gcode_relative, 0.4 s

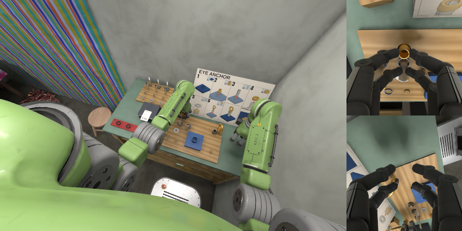R 450 -207 182, 0 0 -100, -94 35 0, 27, tips 18 -22 147, 18 22 147, -18 22 147, -18 -21 147. L 548 112 81, 0 0 -100, -4 -100 0, 13, tips 18 14 146, 18 -15 146, -18 -10 145, -18 10 145. Base. Camera 98 21 846, 48 16 -86, 32 -95 0

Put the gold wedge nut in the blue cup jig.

T1 G91 G1 X0.0 Y0.0 Z0.0 A0.0 B0.0 C0.0 S27.4
T2 G91 G1 X-31.3 Y-21.6 Z79.3 A-0.3 B0.0 C-17.3 S0.0
T2 M100 (index) 0.0 -1.5 0.0
